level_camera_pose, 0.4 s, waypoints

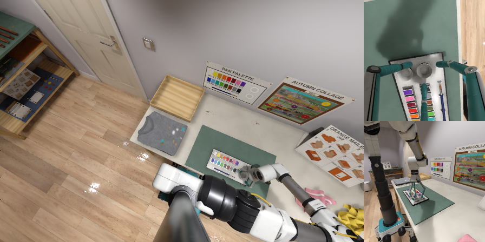R 445 1182 41, 0 100 0, -90 0 -43, 66, tips 0 -40 199, 34 19 199, -34 19 199. Base. Camera 2038, -1 93 36, 100 1 0
R611795260500600500410500457066t500500500i500500500m500500500 B500500500

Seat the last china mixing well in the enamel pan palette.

R625779256500600500410500456070t500499500i502501500m498502500
